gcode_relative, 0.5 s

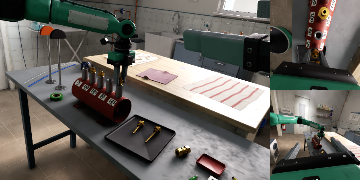R 480 -51 1282, 15 99 -7, 94 -12 33, 110. L 683 462 993, 0 0 -100, 98 21 0, 29. Camera 247 -172 1291, 58 71 -40, 80 -60 11

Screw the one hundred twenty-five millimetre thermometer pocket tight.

T2 G91 G1 X0.2 Y-0.5 Z-0.4 A0.0 B0.1 C-63.0 S0.5
